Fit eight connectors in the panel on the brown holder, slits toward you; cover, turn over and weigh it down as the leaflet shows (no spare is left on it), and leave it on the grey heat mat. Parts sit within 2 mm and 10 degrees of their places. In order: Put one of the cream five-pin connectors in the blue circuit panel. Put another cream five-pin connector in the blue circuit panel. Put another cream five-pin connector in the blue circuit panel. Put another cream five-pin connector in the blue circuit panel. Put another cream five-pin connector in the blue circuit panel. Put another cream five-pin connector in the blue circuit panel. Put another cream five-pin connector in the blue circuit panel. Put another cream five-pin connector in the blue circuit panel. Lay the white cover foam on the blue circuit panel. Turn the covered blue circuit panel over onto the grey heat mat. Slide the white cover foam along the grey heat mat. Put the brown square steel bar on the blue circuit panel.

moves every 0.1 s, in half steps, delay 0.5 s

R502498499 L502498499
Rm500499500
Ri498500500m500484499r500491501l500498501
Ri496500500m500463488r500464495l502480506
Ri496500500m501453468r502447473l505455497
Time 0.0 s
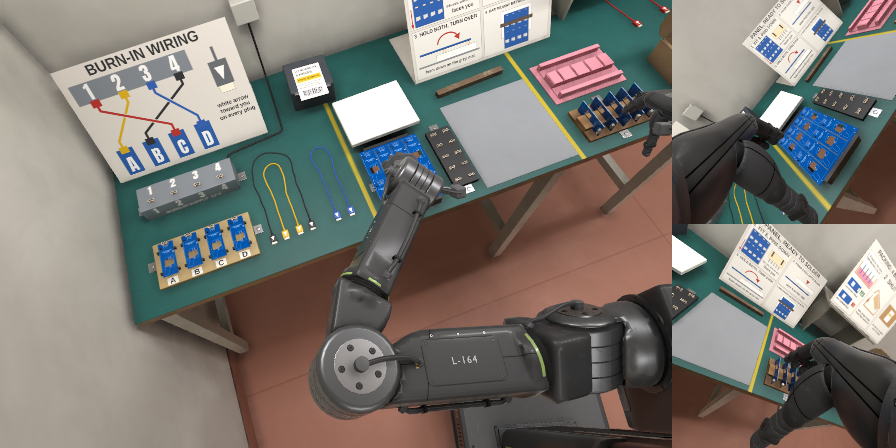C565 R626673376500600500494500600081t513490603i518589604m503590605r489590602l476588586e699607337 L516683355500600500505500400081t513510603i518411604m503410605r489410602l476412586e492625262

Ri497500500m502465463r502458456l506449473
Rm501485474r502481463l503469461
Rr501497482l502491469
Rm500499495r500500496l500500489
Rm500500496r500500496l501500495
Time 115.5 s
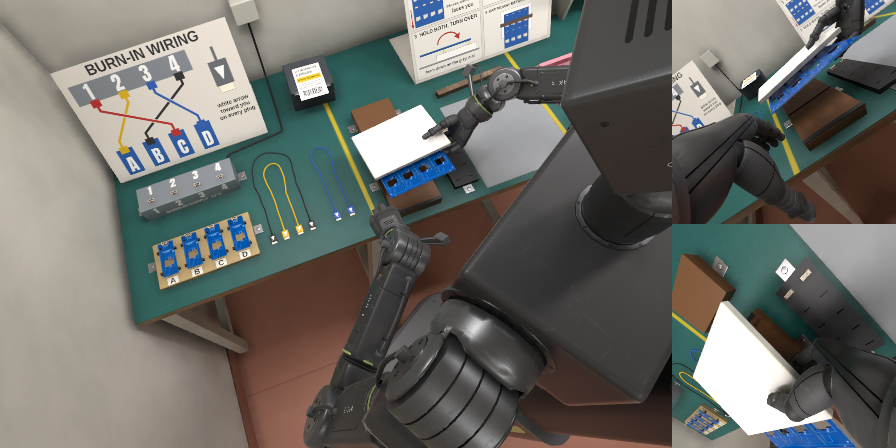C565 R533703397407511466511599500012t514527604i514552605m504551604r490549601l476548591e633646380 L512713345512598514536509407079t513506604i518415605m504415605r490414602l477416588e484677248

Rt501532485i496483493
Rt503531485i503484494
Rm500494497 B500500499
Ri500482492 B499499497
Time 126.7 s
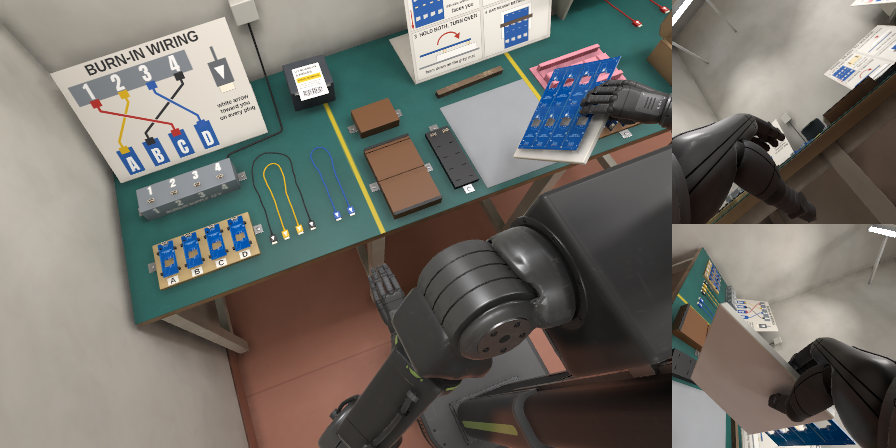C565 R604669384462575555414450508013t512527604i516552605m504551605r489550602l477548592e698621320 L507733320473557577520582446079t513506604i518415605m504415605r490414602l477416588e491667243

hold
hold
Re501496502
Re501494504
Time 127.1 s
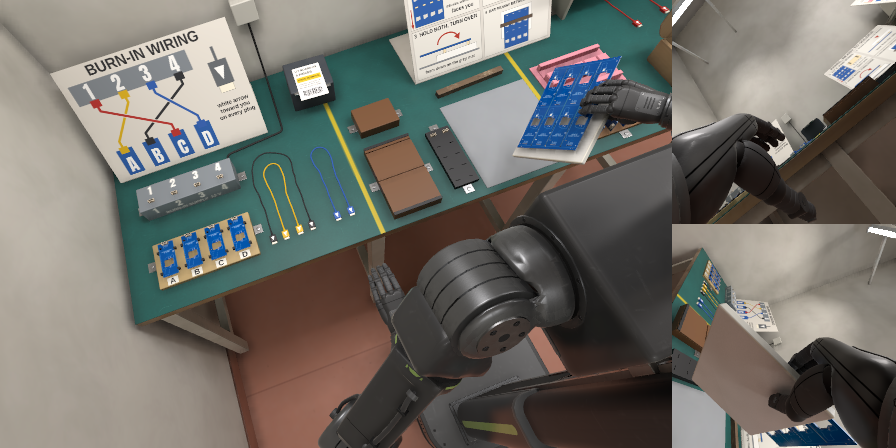C565 R604669384462575555414450508013t512527604i516552605m504551604r489550602l477548591e698621320 L507733320473557577520582446079t513506604i518415605m504415605r490414602l477416588e491667243

Re502488509
Re501478517
Re499504496
Re502444549
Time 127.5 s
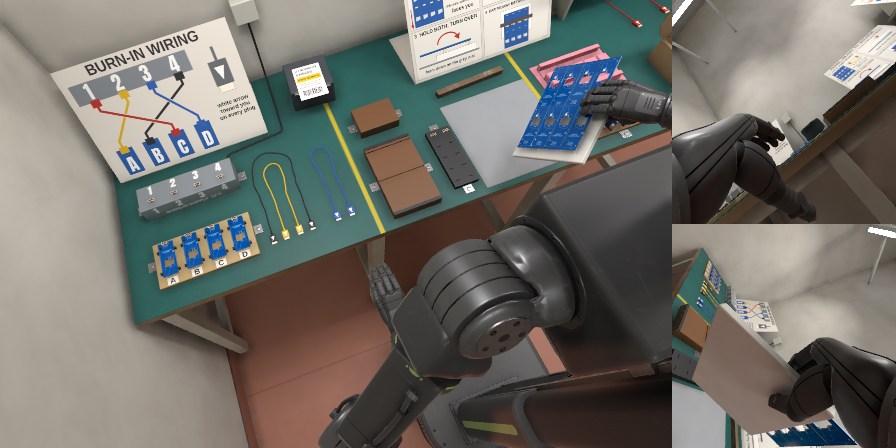C565 R604669384462575555414450508013t512527604i516552605m504551604r489550602l477548591e698621320 L507733320473557577520582446079t513506604i518415605m504415605r490414602l477416588e491667243

Re500428563
Re498414577
Re499416575
Rr500497499e502424565
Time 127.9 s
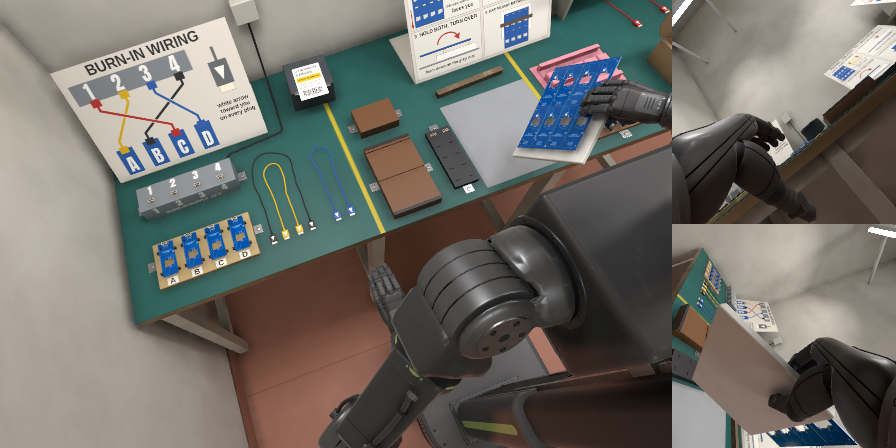C565 R604669384462575555414450508013t512527604i516552605m504551604r489550602l477548591e698620320 L507733320473557577520582446079t513506604i518415605m504415605r490414602l477416588e491667243

Re502436557
Re502450544
R499502498502508509500e501494504
R498508493507526527500e498438579
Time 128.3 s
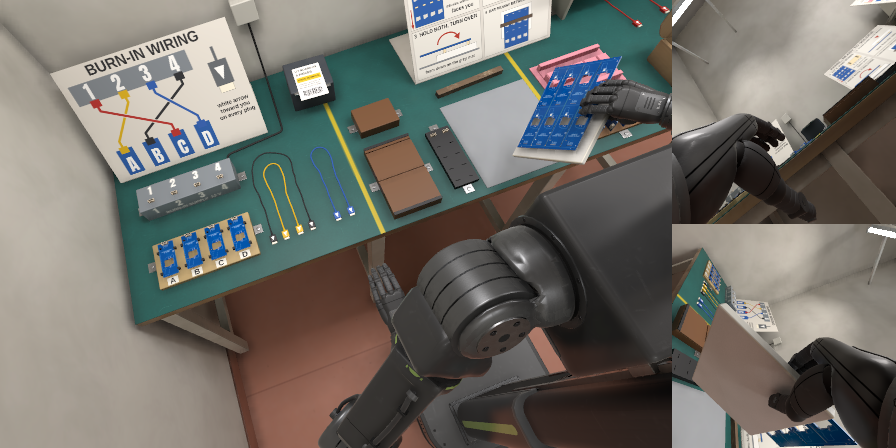C565 R604669384462575555414450508013t512527604i516552605m504551604r489550602l477548591e698621320 L507733320473557577520582446079t513506604i518415605m504415605r490414602l477416588e491667243

R496514491512544545500e482426647
R505520504519570558500l500499500
R524542532522596561500e434504712
R537568536525596551500e427586664
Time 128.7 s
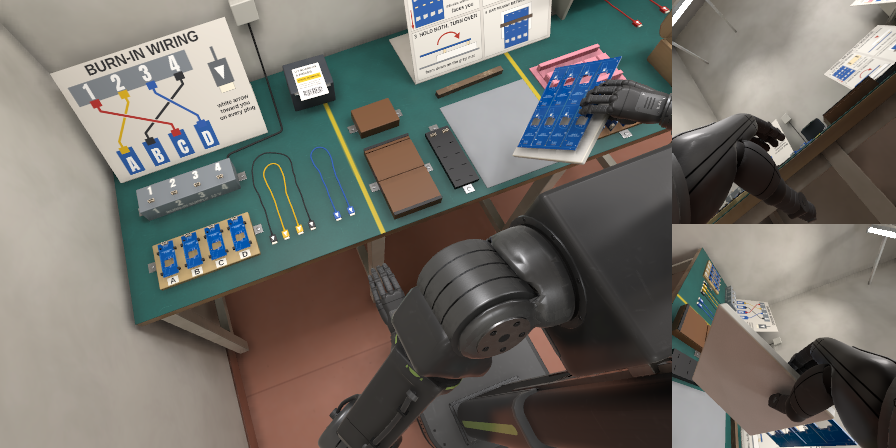C565 R604669384462575555414450508012t512527604i516552605m504551604r489550602l477548591e698621320 L507733320473557577520582446079t513506604i518415605m504415605r490414602l477416588e491667243

R521558508528560546500r501497499e438628582
R503528488531532543500e465626506
R499514483527522537500t500528487e486608463
R500506487521514527500e497584441
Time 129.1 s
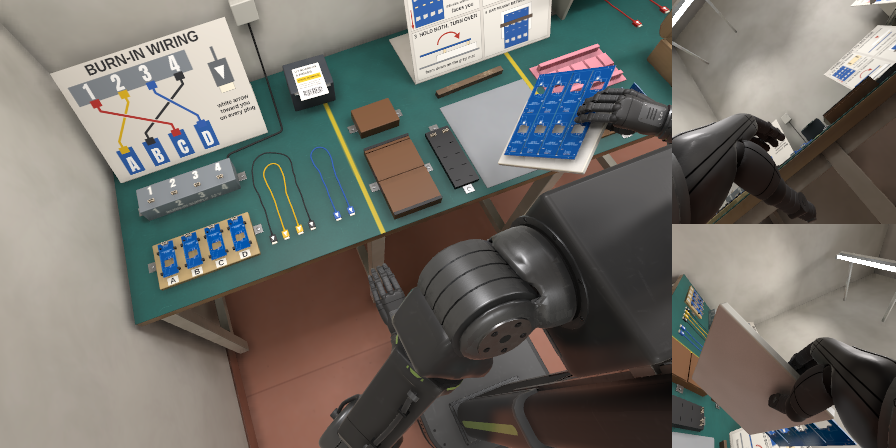C565 R598664377443562554428430503012t512527604i516552605m504551604r489550602l477548591e698612331 L507733320473557577520582446079t513506604i518415605m504415605r490414602l477416588e492667243

R500506492519512522500e499574433
R499508496520512523500t501528487e492576427
R497512495530516534500e475606395
R498516493536520542500e449628360
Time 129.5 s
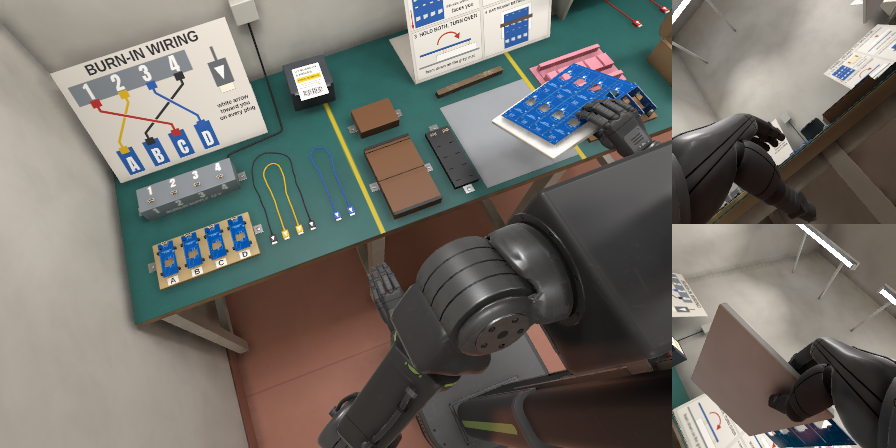C565 R603673383458538582455413518012t512527604i516552605m504551604r489550602l476548591e688627352 L506733321473558577520582446079t513506604i518415605m504415605r490414602l477416588e491667243

R502516492528518531500e452602380
Re468554430
R501502498505504504500l501498499
R499500502 L500500500
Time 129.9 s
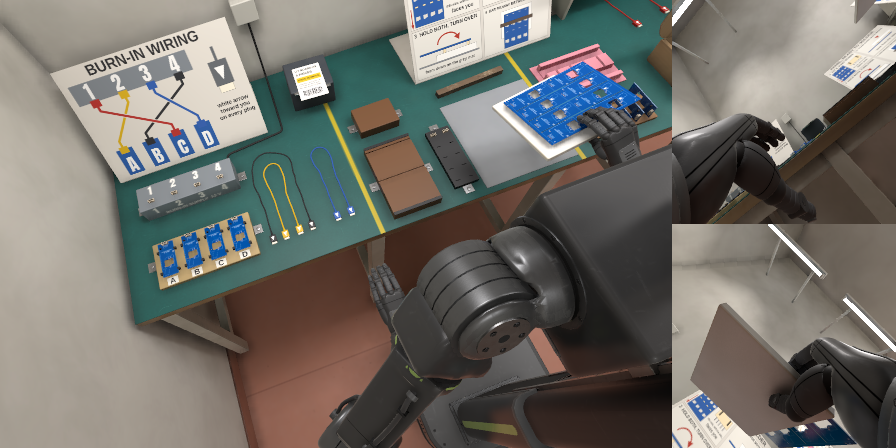C565 R603674381460521589470405509012t512527604i516552605m504551604r490550602l476548591e687641341 L507733320473558577520582446079t513506604i518415605m504415605r490414602l477416588e491667243

hold
hold
hold
hold
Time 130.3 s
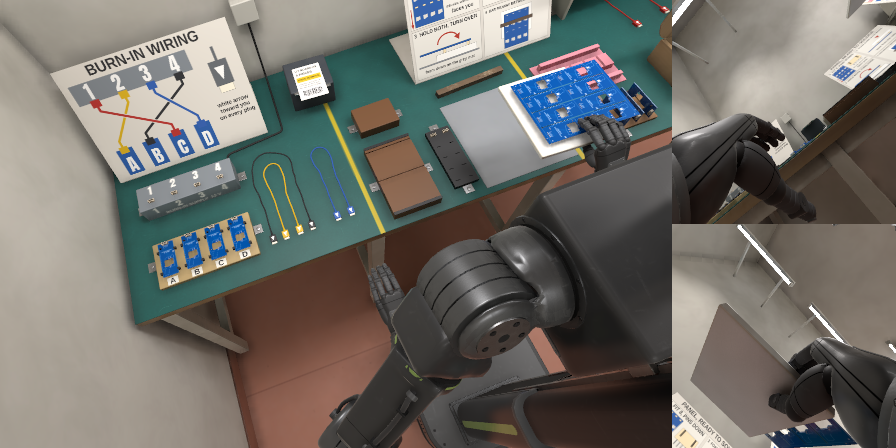C565 R603676380467499594488401495012t512527604i516552605m504551604r490550602l476548591e680658322 L506733320473557577520582446079t513506604i518415605m504415605r490414602l477416588e492667243

hold
hold
hold
R500500500 L500502500
R501508498e500510500 L500510500e502510501
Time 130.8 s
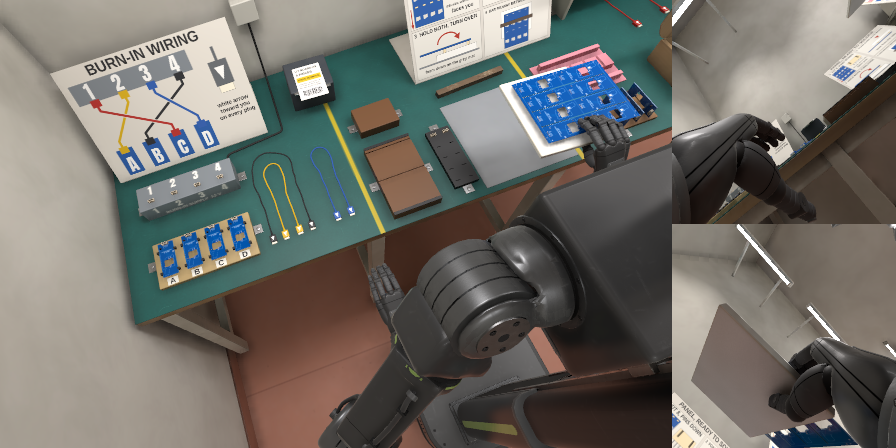C565 R603676380467499595488401495012t512527604i516552605m504551604r490550602l477548591e680658322 L506733320473557577520582446079t513506604i518415605m504415605r490414602l477416588e492667243

R501520498e500522500 L500522500e502522501
R500534500e500538500 L500534500e500536500
R500546500e498548499 L500546500e502548501
R500558500e496556499 L500558500e505556504
R500564500e494558498 L500564500e507558506
R500560500e496556499 L500560500e505556504
R500554500e498554499 L501554498e502554501
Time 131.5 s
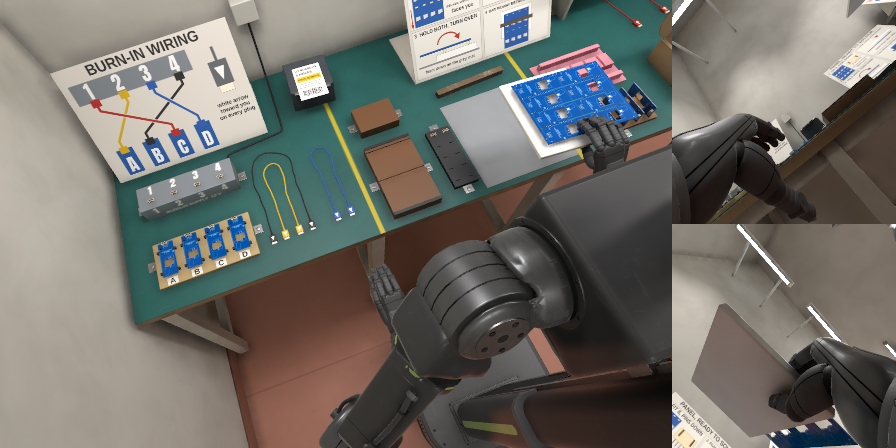C565 R603677380467499595489401495012t512527604i516552605m504551604r490550602l477548591e680660321 L506735320473557577520582446079t513506604i518415605m504415605r490414602l477416588e492668243

R498550499e500552500 L501550498e500552500
R499548498e500550500 L501548498e498550499
R501548498e500550500 L500550500e500550500
R500550500e500552500 L498552499e500552500
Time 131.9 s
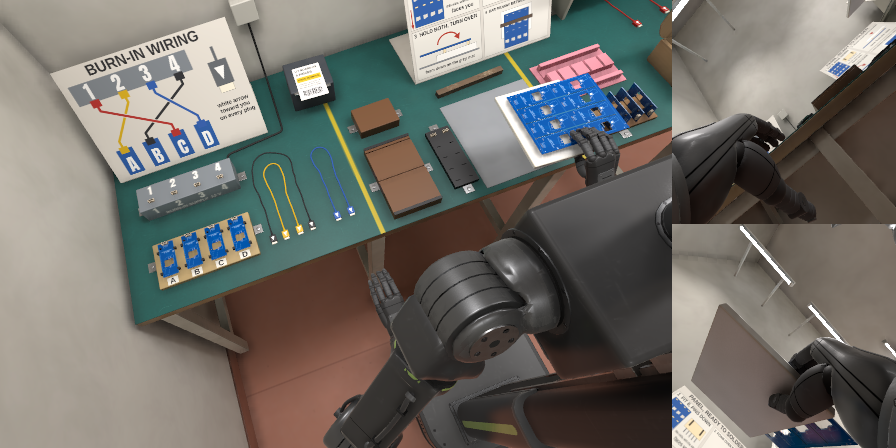C565 R603687380467499595489401495012t512527604i516552605m504551604r490550602l477548591e679668321 L506744320473557577520582446079t513506604i518415605m504415605r490414602l477416588e492677244

R500552500e499554502 L500552500e500554500
R500552500r500496499e499554502 L500552500e500554500
R500552500e500552500 L500550500e500552500
R500550500e500552500 L500550500e500552500
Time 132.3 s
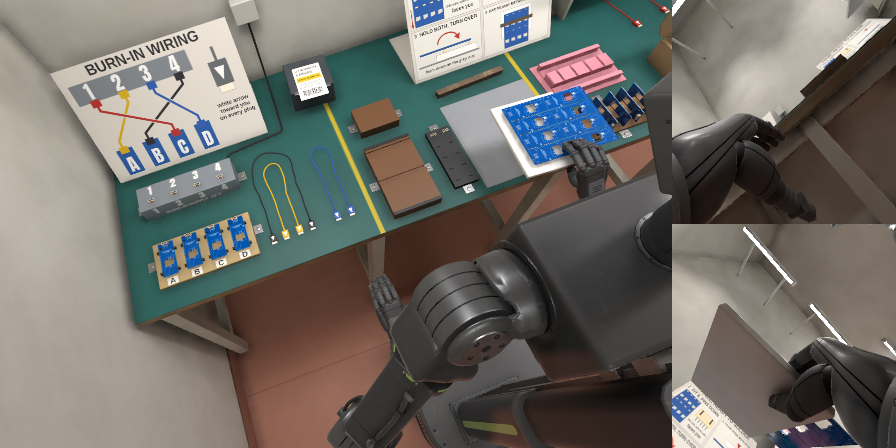C565 R603696380467499595489401495012t512527604i516552605m504551604r490550602l477548591e679678321 L507753320473557577520582446079t513506604i518415605m504415605r490414602l477416588e493686244

R500550500e500552500 L500550500e500552500
R500548500e500552500 L500550500e500552500
R500548500e500550500 L500550500e500550500
R500548500t501527488e500550500 L498550499e500550500
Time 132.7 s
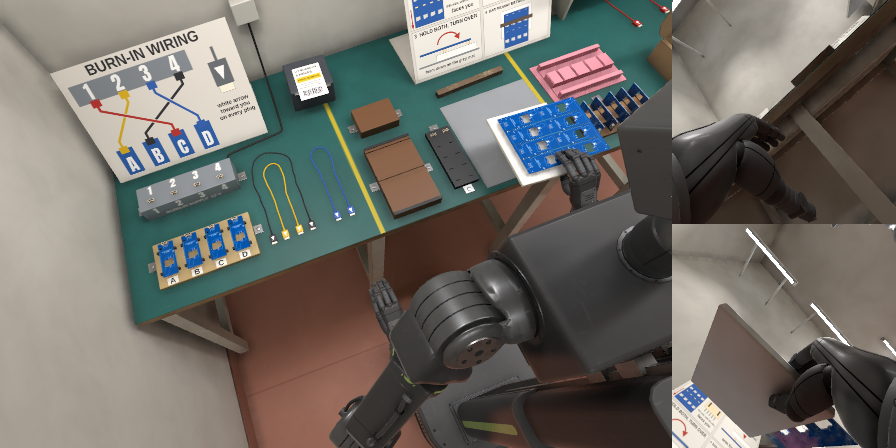C565 R603705380467499595489401495012t512527604i516552605m504551604r489550602l477548591e679687321 L507762320473557577520582446079t513506604i518415605m504415605r490414602l477416588e493695244

R501546498e501548502 L500546500e498548499
R501536498e505544504 L500536500e493544494
R498522499e504530501 L500522500e493530494
hold
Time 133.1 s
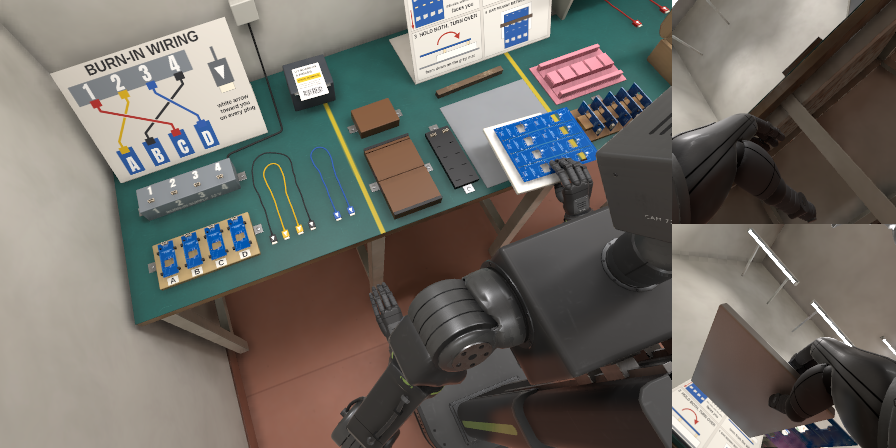C565 R603714381467499595489401495012t512527604i516552605m504551604r489549602l477548591e679696321 L507771320473557577520582446079t513506604i518415605m504415605r490414602l477416588e493704244

R500502500
hold
hold
Rr501496498
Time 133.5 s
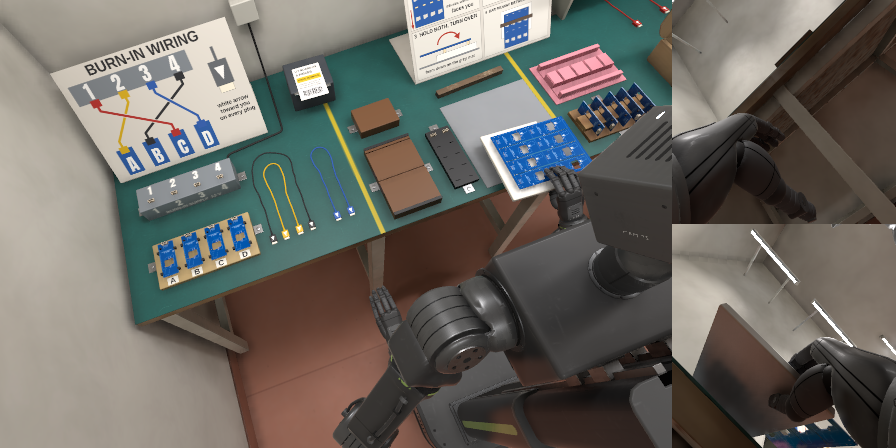C565 R603722380467499595489401495012t512527604i516552605m504551604r489549602l477548591e680704321 L507779320473557577520582446079t513506604i518415605m504415605r490414602l477416588e492713244

hold
hold
R498506499501500502500
R498514499501500504500e487516488
R498520499501502504500i501481492e483520480
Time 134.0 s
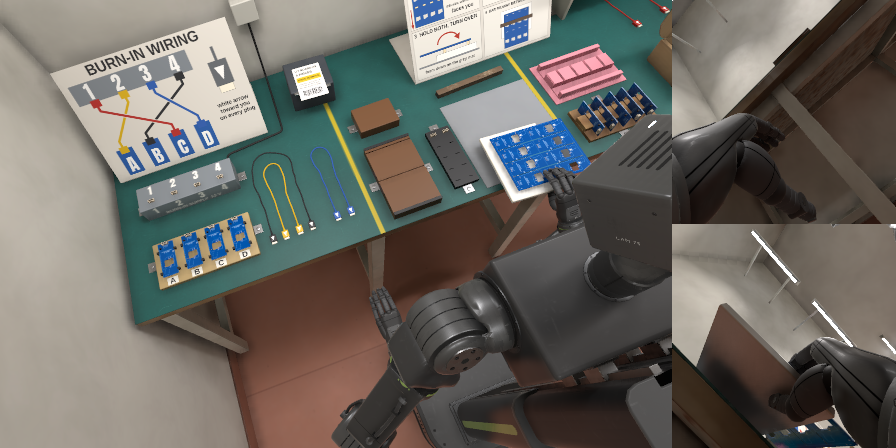C565 R603723380467499595488401495013t512527604i516552605m504551604r489549602l477548591e680706321 L506780320473557577520582446079t513506604i518415605m504415605r490414602l477416588e492714243

R500522500501502504500e481522478
R500522500t500528487i499483493m500494497e483518480
R500520500499500504500t501531486i495492497e486516485
R500514500m500496498l500498500
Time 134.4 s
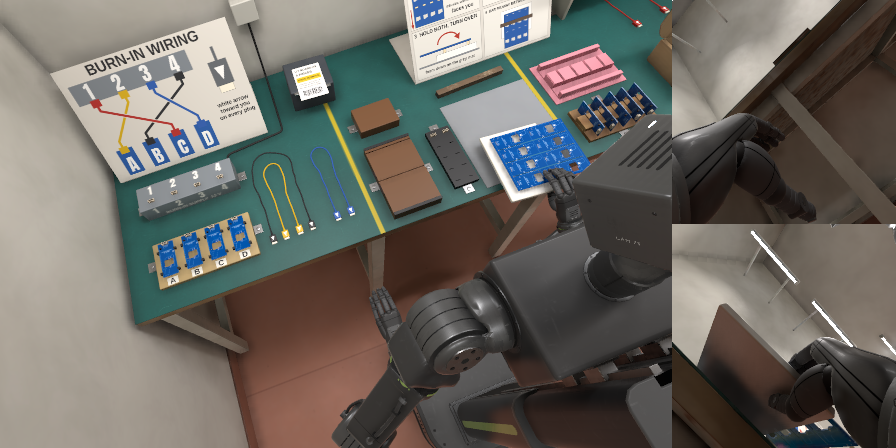C565 R603724380467498595489401494012t512527604i516552605m504551604r490549601l477548591e680706321 L506780320473557577520582446079t513506604i518415605m504415605r490414602l477416588e492714243

Rt502531486i496489496m500496498
Rt501529487i497484494r500497499
Rt501528488i498482493
Ri498482492m500494497
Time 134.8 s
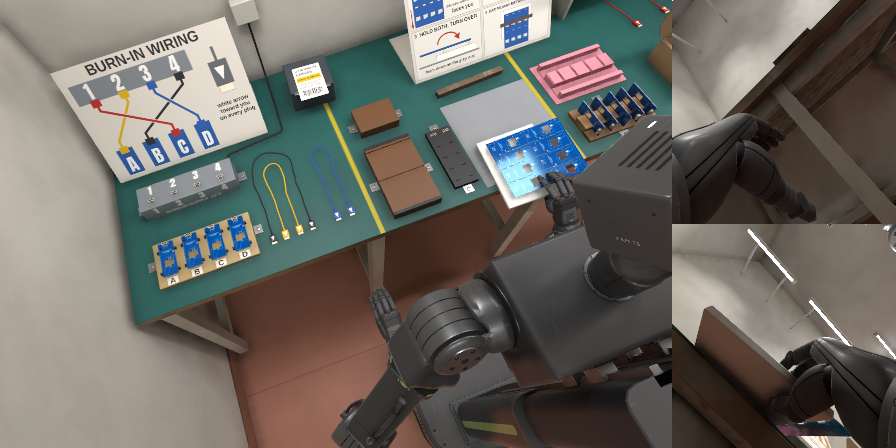C565 R603727381468497595492401494013t512524604i523549605m504549604r490549601l478548591e677709318 L506781320473557577520582446079t513506604i518415605m504415605r490414602l477416588e492714243

Ri498483493r500496498
Rt501529487m500494498l501498499
Rm501495498
Rr501497499
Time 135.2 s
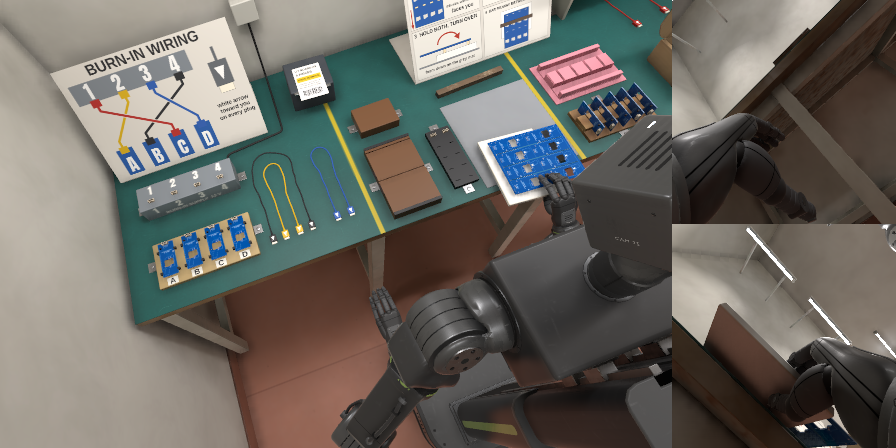C565 R603729381468497595493400495013t513527604i519552606m503551604r489549602l477548591e676711317 L506781320473557577520582446079t513506604i518415605m504415605r490414602l477416588e492714243

hold
hold
hold
Rt501525490i497486495
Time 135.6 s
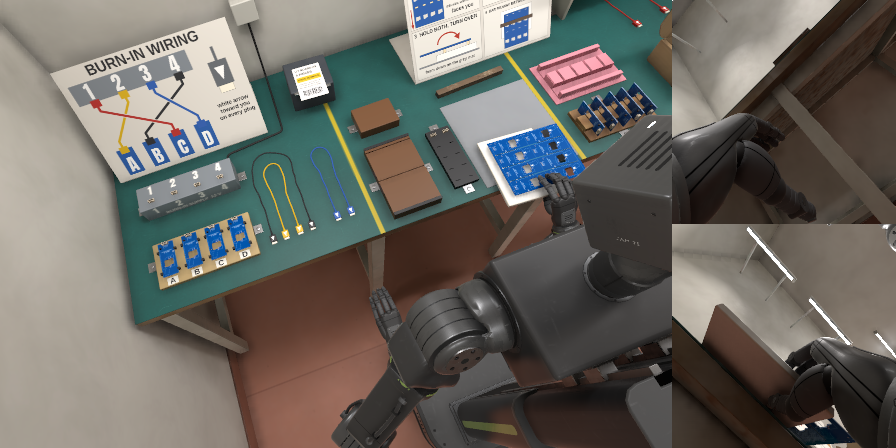C565 R603729381468498595492400495013t512526604i520551605m502551604r489549601l477548591e676711317 L506781320473557577520582446079t513506604i518415605m504415605r490414602l477416588e492714243

Rt500511497i498494498m500498499r500499499l500499500
Rt500499500i501500500m500501500r500501500l500501500
Rt500499500i501501500m500501500
Rt500499500i501501500m500502500r500502500l500502500
Rt500500499i500502500m500502500r500503500l500503500
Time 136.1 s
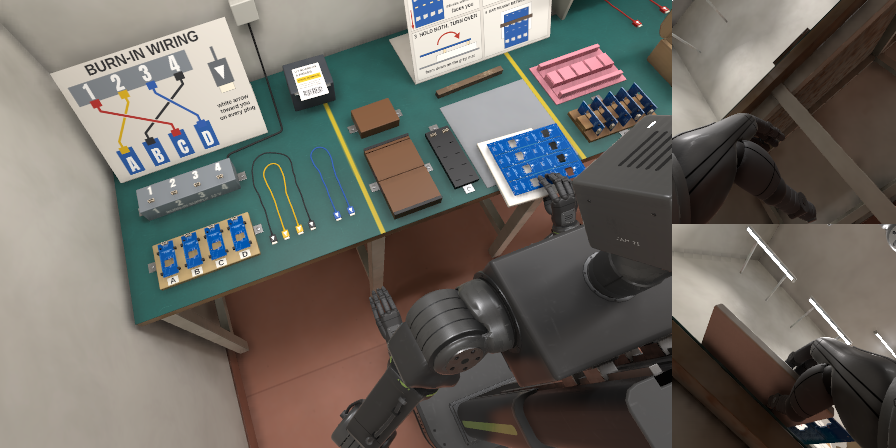C565 R603729381468498595492400495013t512526604i520551605m503551604r489550601l477548591e676711317 L506781320473557577520582446079t513506604i518415605m504415605r490414602l477416588e492714243

Rt500497499i500504499m500504500r500505500l500505500
Rt500494499i499508499m500508500r500508500l499511500
Ri498506500m500507501r500507501
Rt500498500i498503500m500504500l500507500
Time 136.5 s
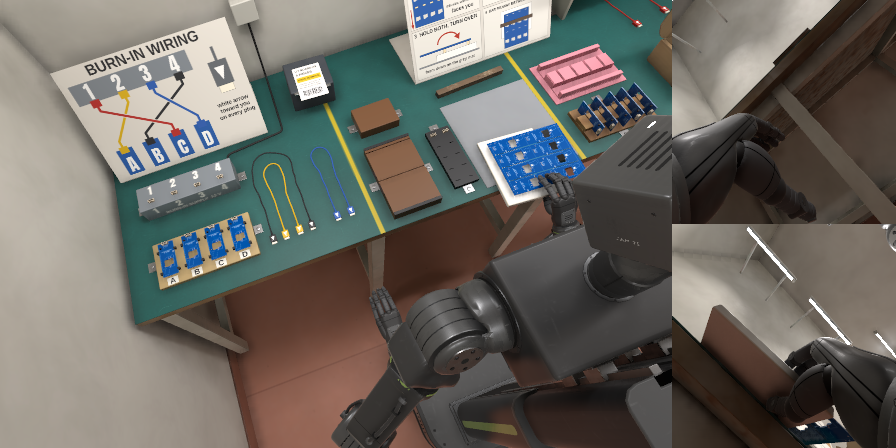C565 R603729381468498595492400495017t513523605i521553606m503552604r489551601l477549591e676711317 L506781320473557577520582446079t513506604i518415605m504415605r490414602l477416588e492714243

Rt500499500i498502500m500502500r500504500l500505500
R505500489t500494501i499507500m500507500r500508500l500508500e502498486
R511500476e503496470
R517502455l500505500e506492445
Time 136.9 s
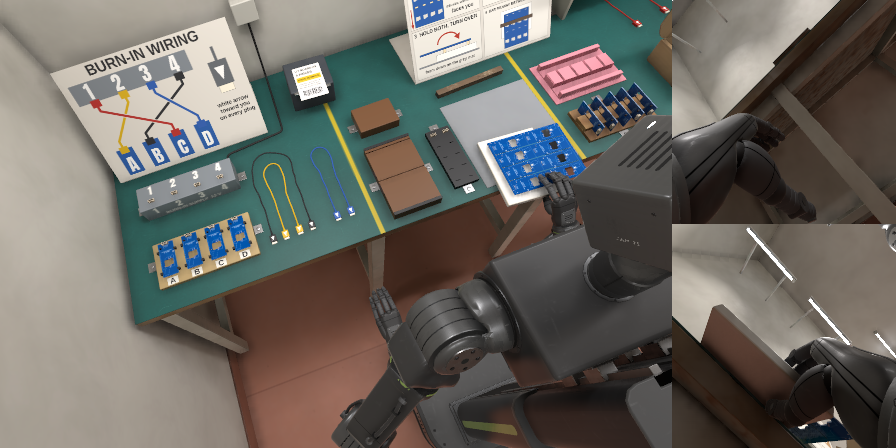C565 R603729381468497595492400495025t513520604i520558605m503557604r489556602l477555591e676711317 L506781320473557577520582446079t513506604i518415605m504415605r490414602l477416588e492714243

R522502440e505488426 L501500498
R523502436e502488421
R521500444e498488429
R513500464e498492451
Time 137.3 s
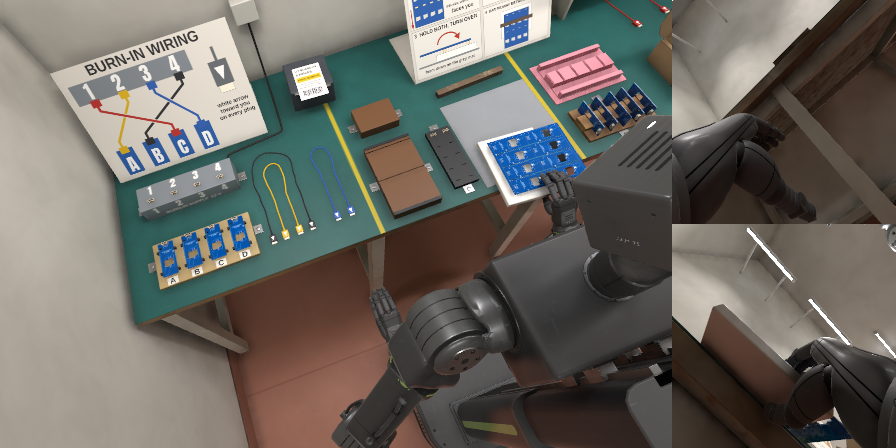C565 R603729380468497595492400495035t513516604i518563605m503563605r489563602l477565591e676711317 L506781320473557577520582446079t513506604i518415605m504415605r490414602l477416588e492714243

R507500483
hold
hold
hold
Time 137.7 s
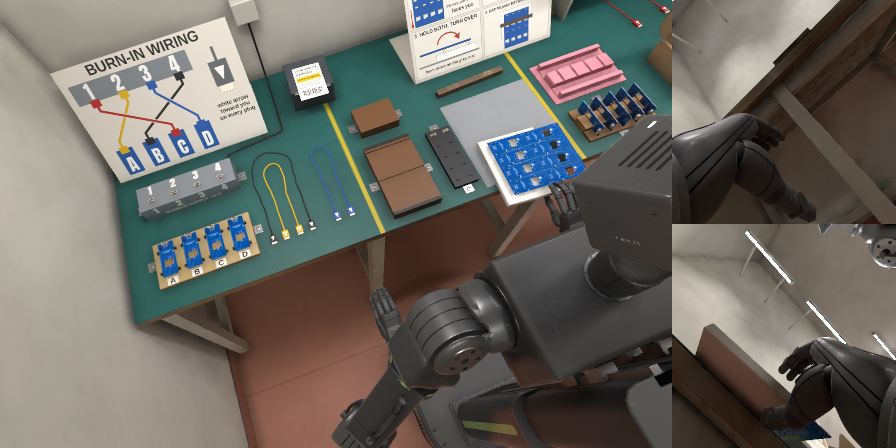C565 R606729371468498595492400495044t513511605i518568605m503567605r489568602l477570591e677709306 L506781320473557577520582446079t513506604i518415605m504415605r490414602l477416588e492714243

hold
Rt500496500i500505501m500503501r500497499l500499500
Rt500489500i501510501m501509501r501482492l501489500
Rt500483500i502517500m502516501r502470477l504470490
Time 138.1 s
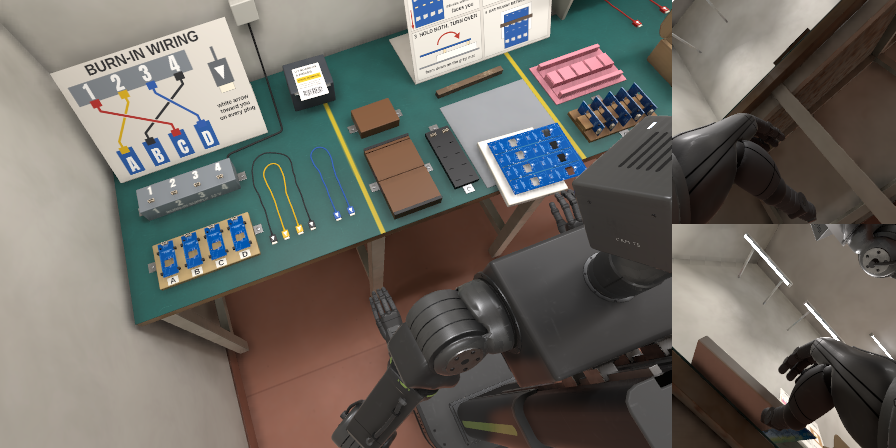C565 R608729367468498595492400495044t513511605i518568605m503567605r489568602l477570591e676708300 L506781320473557577520582446079t513506604i518415605m504415605r490414602l477416588e492714243

Rt500483498i502516498m502518499r502471464l505465472
Rm501513499r502485463l504477464
Rr501496477l502492473
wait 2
Rt500499500r500500499l500500498
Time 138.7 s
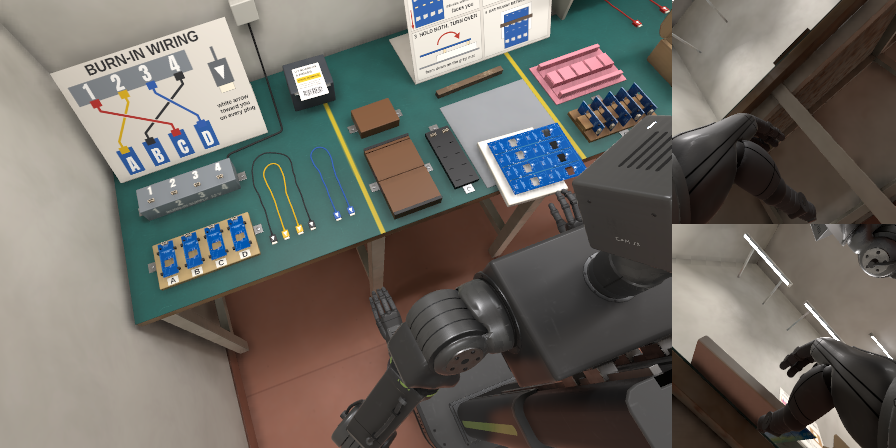C565 R608729367468497595492400495065t512500605i519579607m504577606r489549593l478556590e676708300 L506781320473557577520582446079t513506604i518415605m504415605r490414602l477416588e492714243

R500496500 L500496500
R500484500l500500498e498484499 L500484500e501486502
R500470500e498468499 L500470500e501468502
R500454500e498452499 L500452500e501454502
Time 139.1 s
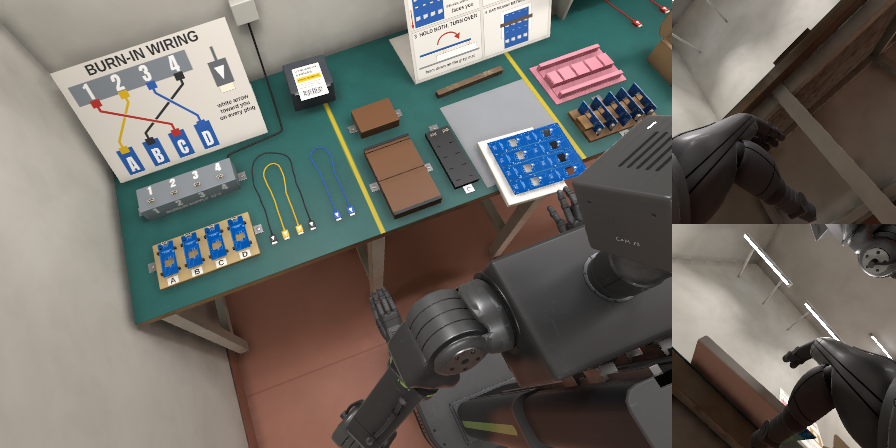C565 R608729367468497595492400495081t512490603i520588605m505589605r492534556l482532554e676708300 L506781320473557577520582446079t513506604i518415605m504415605r490414602l477416588e492714243

R500442500l500501499e502444499 L500440500e497444497
R500434500e504442499 L500434500e495442496
R500438500e504444499 L500440500e497444497
R500444500e502448501 L499446502e500448500
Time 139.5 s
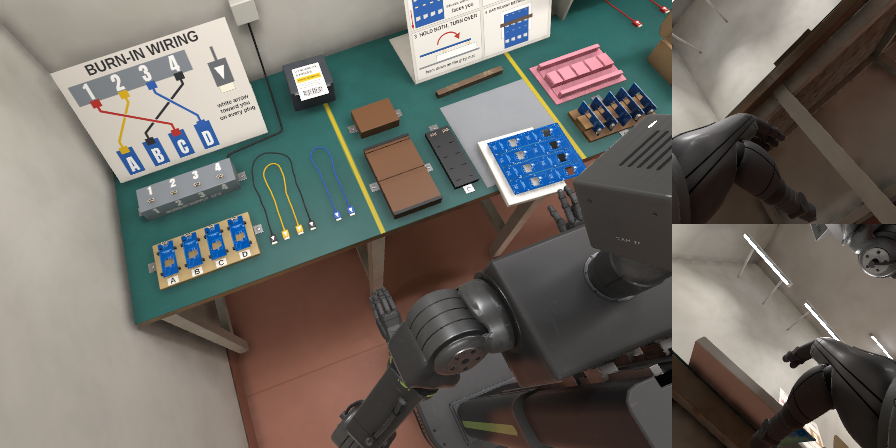C565 R608728367468497595492400495081t512489603i520588605m505589605r492534556l482532552e676707300 L506779320473557577520582446079t513506604i518415605m504415605r490414602l477416588e491714243

R500450500e500450500 L499450502e502450501
R500450500e500450500 L499448502e502450501
R500450500e498450499 L500450500e501450502
R500450500e500448500 L500448500e501448502
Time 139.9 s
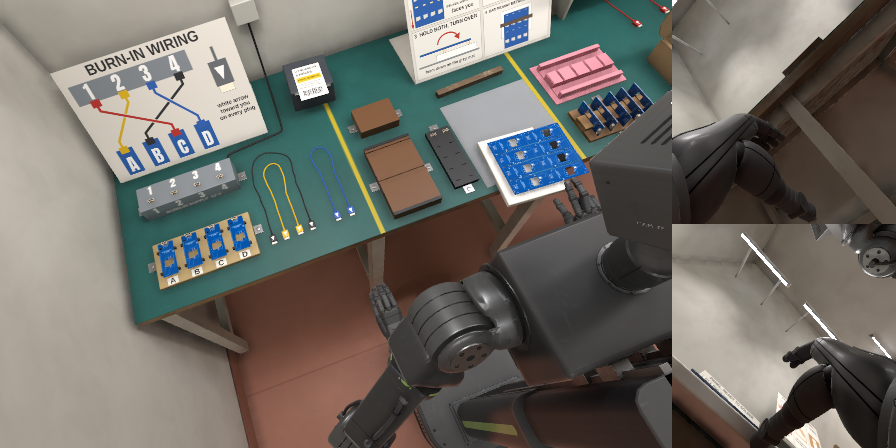C565 R608717367468497595493400495081t512489603i520588605m505589605r492534555l482533551e677698299 L507769320473558577520582446079t513506604i518415605m504415605r490414602l477416588e491705242

R499448502e500448500 L500448500e499448502
R499448502e500448500 L500448500e500448500
R499450502e500450500 L500450500e502450501
R500458500e496452501 L500458500e505454504
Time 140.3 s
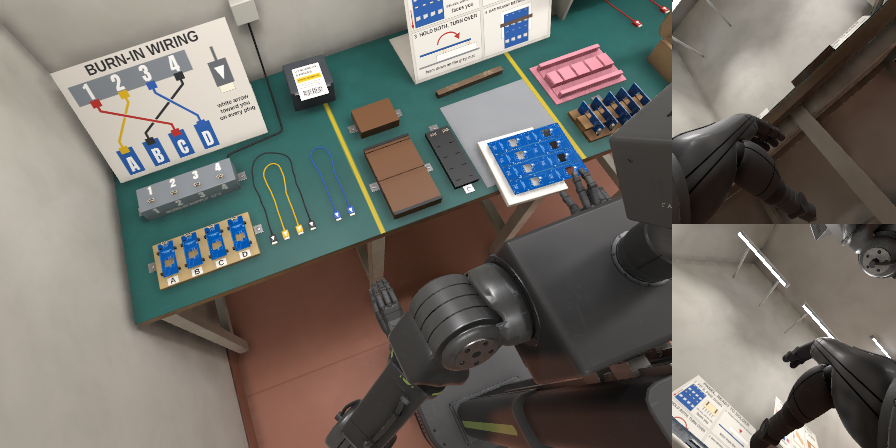C565 R608708366468497595492400495081t512489603i520588605m505589605r492534555l482533550e677689299 L506760320473558577520582446079t513506604i518415605m504415605r490414602l477416588e491695242

R500470500e494464500 L500470500e508466507
Re496480501
hold
hold
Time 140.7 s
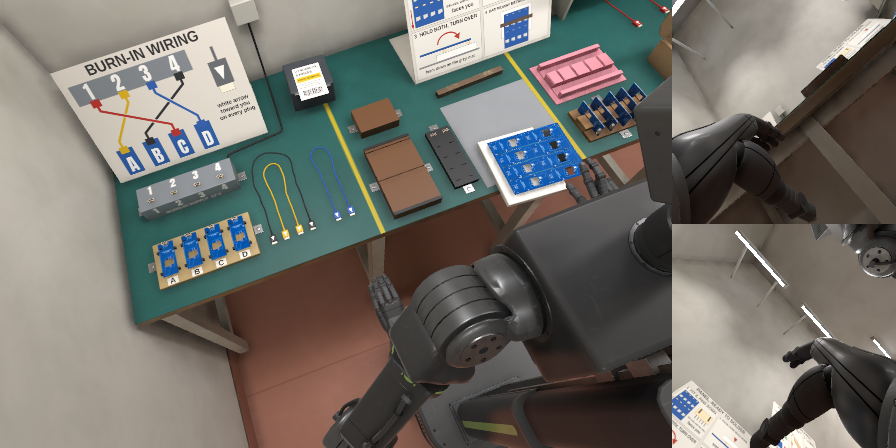C565 R608699367468497595492400495081t512489603i520588605m505589605r492534555l482533550e677680299 L506751320473557577520582446079t513506604i518415605m504415605r490414602l477416588e491686242

hold
Re491502481
Re478506456
Re467508436
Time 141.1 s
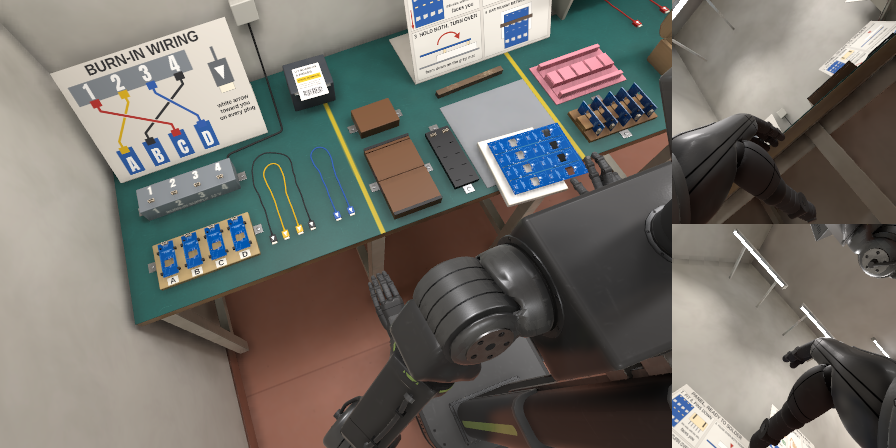C565 R608695367468497595492400495081t512489603i520588605m505589605r492534555l482533550e676673299 L506746320473557577520582446079t513506604i518415605m504415605r490414602l477416588e492680243

R499504498492498491500t500504501i500496501m500496500e471498429
R496514499473492471500t500510501i500490501m500490500e503468440
R496524501453488453500t500504501i500496501m500499500
R495530503442484441500t500513502i500494500m500493500r500500499l500500498
R493532502437482438500t500503500i500501499m500496500r499500500l500500499
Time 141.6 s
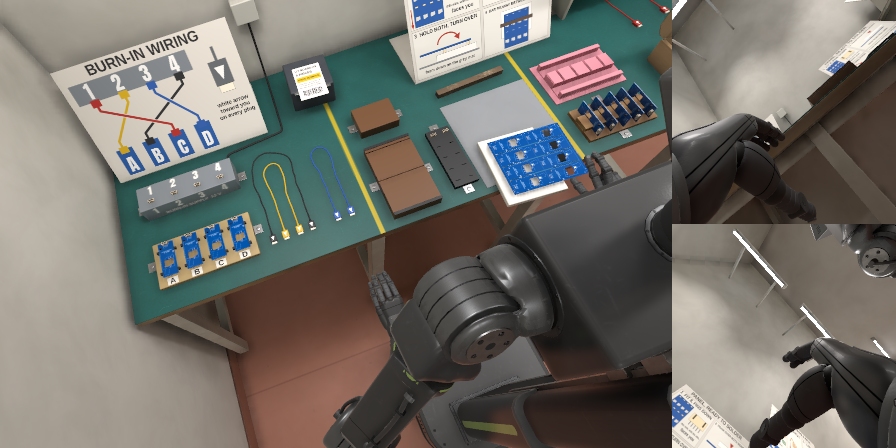C565 R608695367468497595493400495081t512489603i520588605m505589605r492534555l482533550e675673297 L507746320473557577520582446079t513506604i518415605m504415605r490414602l477416588e492680243

R489532501435480437500t500503500i500499499r500500501
R490534499437478438500r500500501
R490532499443472439500t500512501i500494501m500492500r500500499
R492532498452460442500t500499500i500499500m500499500r500501500
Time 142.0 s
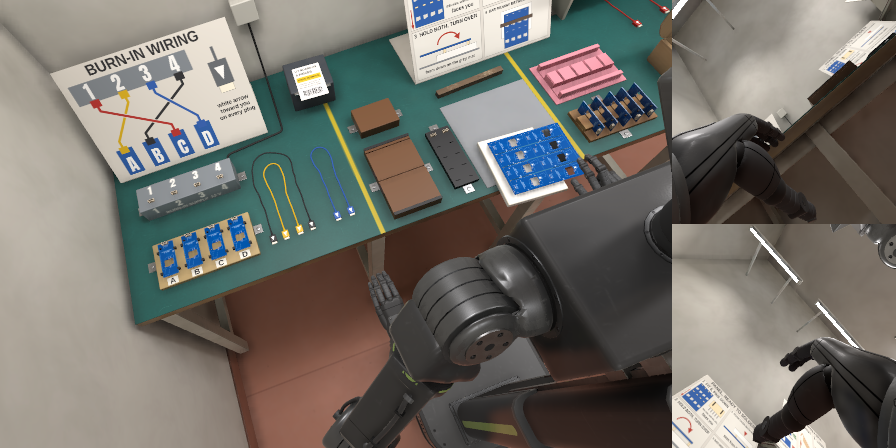C565 R607697367466514593479402507073t513496604i520580606m505583605r492534555l482533550e673670286 L506746320473557577520582446079t513506604i518415605m504415605r490414602l477416588e492680243

R496530499461444447500t500503500i500497500m500498500
R500530500470432454500t501511499i499493500m500494499r500500498l501500499
R501530502473426457500t500496499i500502500m500501500r500499500l501500501e588436705
R499532504475426457500t500494499i500503499l500500501e565420734
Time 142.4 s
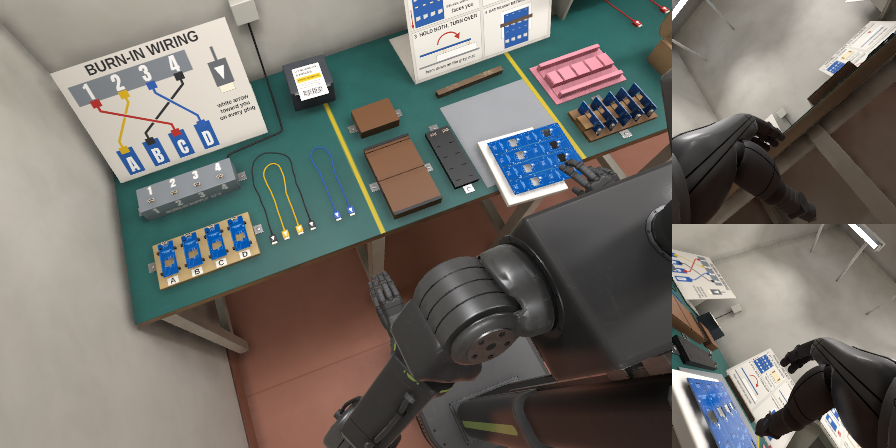C565 R606705367470559575445425536066t513501605i520579605m505579605r492533556l482533549e680659282 L507746320473557577520582446079t513506604i518415605m504415605r490414602l477416588e492680243

R495530503474426459500m500505500r500500501l500500501e530414740
R499530504477428458500e500432704
R505530504475430457500e477486635
R505532504476432460500e463546570
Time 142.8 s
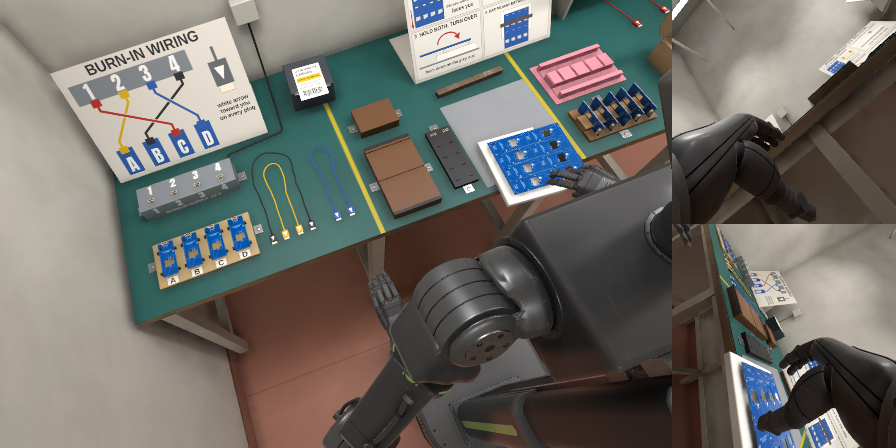C565 R605711365475584549415457530055t513507605i520574606m505574605r492534555l482533549e687656292 L506746320473557577520582446079t513506604i518415605m504415605r490414602l477416588e492680243

R499542504480444469500
R491548508485460481500
R487542517493478490500
R487526523
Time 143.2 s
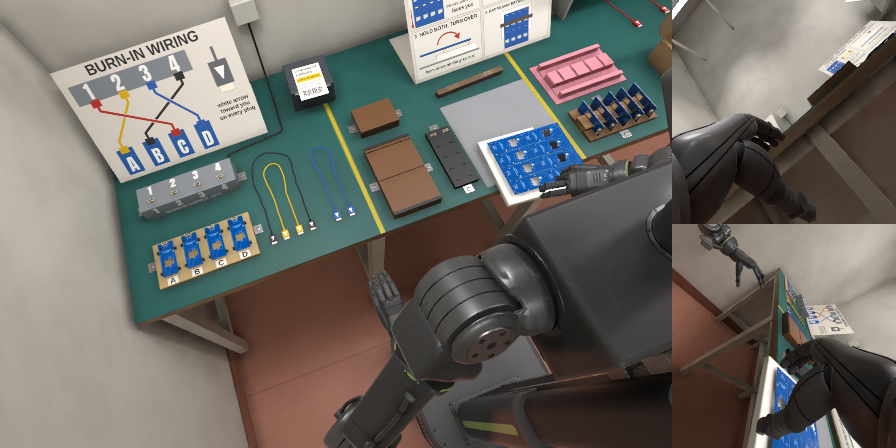C565 R605717365481595526402482493063t513502605i520577605m505577605r492533555l482533550e694644331 L507746320473557577520582446079t513506604i518415605m504415605r490414602l477416588e492680243

R487512523
R489504524500500500500
R488500528
R486498533
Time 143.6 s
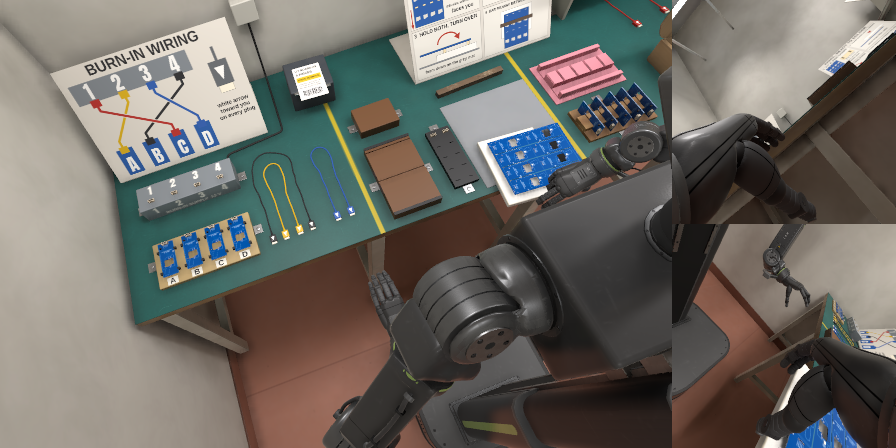C565 R606724366495599510408499461064t513502604i520577605m505577605r492534556l482533550e688653340 L507746320473558577520582446079t513506604i518415605m504415605r490414602l477416588e492680243

R485500537
R484500541t498499500
R483500543
R483498543
